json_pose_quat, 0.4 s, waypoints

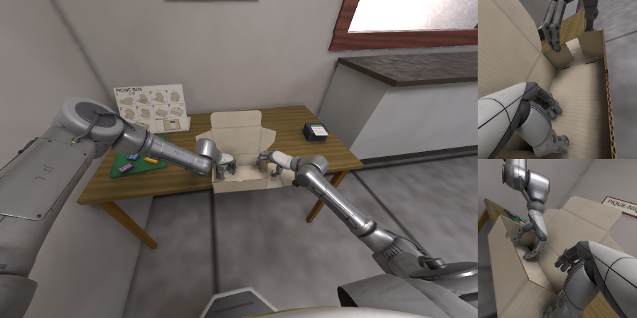R 618 -242 876, 37 29 -88, 69 55 47, 79, tips 11 2 134, 25 97 135, 7 97 135, -11 98 131. L 656 -58 821, -6 8 -100, -56 82 10, 41, tips 14 -23 134, 25 -80 135, 6 -79 135, -12 -79 131. Base. Head -11 44. Camera 132 -18 1445, 70 -13 -70, -19 -98 0
{"right": {"position": [0.618, -0.242, 0.876], "rotation": [0.108, 0.421, 0.874, 0.218], "gripper": 0.079, "thumb": [0.011, 0.002, 0.134], "index": [0.025, 0.097, 0.135], "middle": [0.007, 0.097, 0.135], "ring": [-0.011, 0.098, 0.131]}, "left": {"position": [0.656, -0.058, 0.821], "rotation": [0.016, 0.297, -0.954, -0.047], "gripper": 0.041, "thumb": [0.014, -0.023, 0.134], "index": [0.025, -0.080, 0.135], "middle": [0.006, -0.079, 0.135], "ring": [-0.012, -0.079, 0.131]}, "base": [0.000, 0.000, 0.000], "head": [-0.187, 0.773]}

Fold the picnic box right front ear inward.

{"right": {"position": [0.640, -0.192, 0.875], "rotation": [0.080, 0.416, 0.889, 0.175], "gripper": 0.089, "thumb": [0.010, -0.003, 0.133], "index": [0.025, 0.103, 0.135], "middle": [0.007, 0.103, 0.135], "ring": [-0.011, 0.104, 0.131]}, "left": {"position": [0.651, -0.053, 0.806], "rotation": [0.019, 0.295, -0.953, -0.067], "gripper": 0.040, "index": [0.025, -0.079, 0.136], "middle": [0.007, -0.078, 0.136], "ring": [-0.011, -0.078, 0.131]}}
